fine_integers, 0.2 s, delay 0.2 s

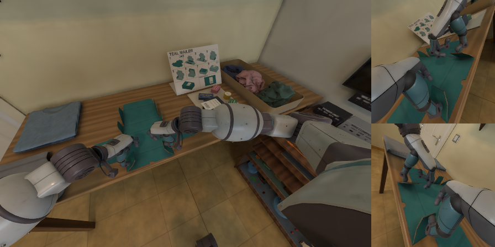R 575 -64 61, 11 9 -99, 74 65 14, 20, tips 25 30 134, 25 87 136, 8 54 93. L 581 82 46, 10 -8 -99, -77 62 -13, 49, tips 21 -9 150, 22 -102 152, 8 -54 93. Base. Camera 218 -33 591, 59 -27 -76, -42 -91 0
57478,-6383,6121,12697,28014,1892,2025,2484,2986,13380,2505,8675,13552,841,5427,9318,58137,8210,4614,-13306,27791,-1836,4863,2148,-913,15007,2150,-10184,15150,829,-5446,9295,0,0,0

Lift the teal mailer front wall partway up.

56935,-7085,8405,10350,29197,1718,1990,2378,2971,13366,2492,8670,13555,840,5498,9323,58802,7769,7627,-12863,28146,-1699,6903,2444,415,15356,2154,-12023,15482,829,-5447,9371,-11,-1,0
